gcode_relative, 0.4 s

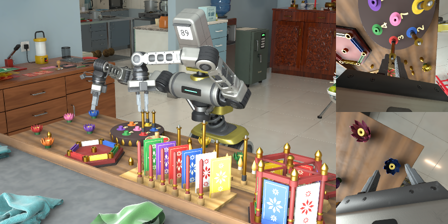R 327 -452 66, 14 -15 -98, -73 -68 0, 70. L 410 -12 153, 12 17 -98, -85 53 -1, 17. Base. Camera 1665 1307 680, -70 -66 -29, -68 73 -1

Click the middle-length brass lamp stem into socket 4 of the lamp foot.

T2 G91 G1 X0.3 Y9.0 Z23.8 A0.0 B0.0 C1.5 S17.5
